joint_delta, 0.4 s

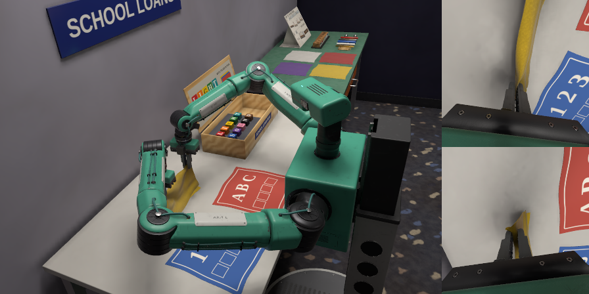R joints 122 17 -121 87 -58 74 -37, 620 -61 116, 1 0 -100, -100 -6 -1, 11. L joints 104 36 -94 96 101 -93 -26, 605 161 114, 0 1 -100, -100 -7 0, 3. Torso joints 461. Base. Camera -70 1022 961, 37 -77 -52, -91 -40 -7

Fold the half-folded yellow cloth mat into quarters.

R549513519523534539546497 L540497520493542459467501 B500500500
